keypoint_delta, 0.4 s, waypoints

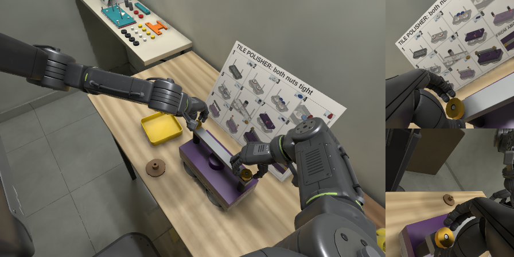R 143 551 286, -4 100 -2, -95 -3 32, 35, tips 12 15 104, 20 63 105, 5 63 105, -8 34 56, -18 33 50. L 15 552 455, 2 100 1, -65 2 -76, 36, tips 12 -15 104, 20 -64 105, 5 -64 105, -8 -34 55, -17 -32 50. Base. Camera 724, 0 79 62, 100 0 0

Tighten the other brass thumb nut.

R496502497501499509518502503t500505500i499495500m500496500r500500499l500500500 L504502502502499505488501489t500495500i500505500m500505500l500500500 B500500500
